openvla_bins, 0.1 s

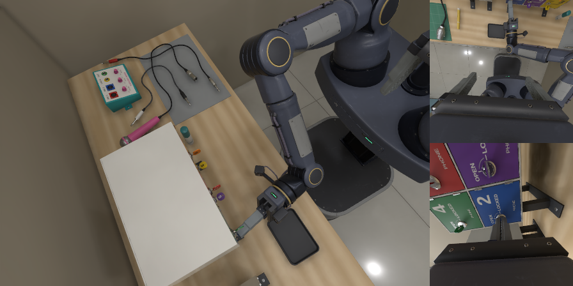R 66 214 604, -76 62 -20, 16 48 86, 1. L 261 -28 303, 12 40 91, -48 -78 40, 110. Camera 1563, -11 -40 -91

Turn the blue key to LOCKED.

128 128 128 128 128 128 60 128 128 128 128 128 128 255
